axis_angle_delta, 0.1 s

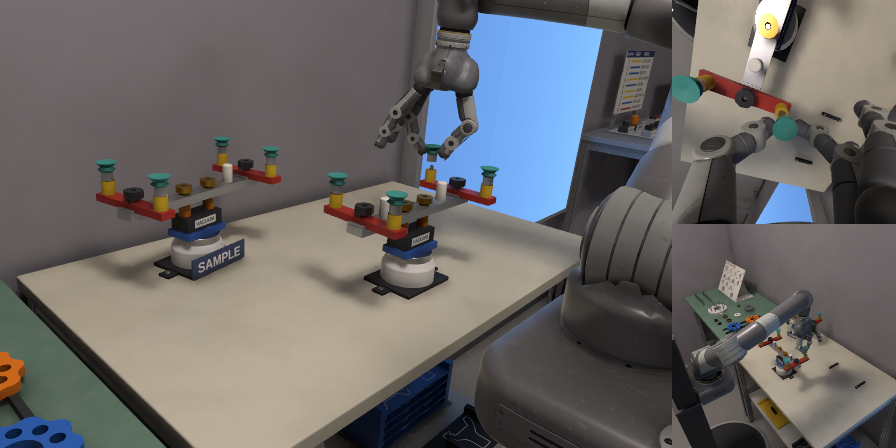R 511 -242 217, 6 2 -100, 94 34 6, 20, tips 0 -22 175, 30 94 177, 0 21 178, -30 95 176. Base. Camera -74 634 428, 64 -68 -34, -71 -70 6

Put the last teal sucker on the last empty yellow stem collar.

position: -0.1 0.0 -0.2; rotation: 0.84 -0.54 0.00 0.7; gripper: 0.5; thumb: 0.0 1.3 -0.5; index: 0.0 0.0 0.0; middle: 0.0 -2.2 -0.9; ring: 0.0 0.0 0.0
base: 0.0 0.0 0.0
